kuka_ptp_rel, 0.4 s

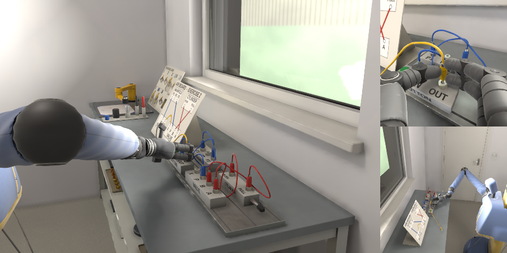R joints 114 48 -123 130 -2 -40 -159, 797 -25 100, 79 56 -27, 56 -82 -6, 4, tips 0 -15 159, 15 9 161, -15 14 161. Torso joints 376. Base. Camera 573 -1284 538, 18 95 -27, 98 -19 -1

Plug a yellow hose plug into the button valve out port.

PTP_REL {A1 -0.32, A2 0.12, A3 -0.03, A4 0.08, A5 0.44, A6 -0.07, A7 -0.40}
GRIP(0.0)
SET_thumb({thumb_x 0.0, thumb_y 3.2, thumb_z -3.1})
SET_index({index_x 0.0, index_y -2.7, index_z -2.8})
SET_middle({middle_x 0.0, middle_y -3.4, middle_z -2.0})
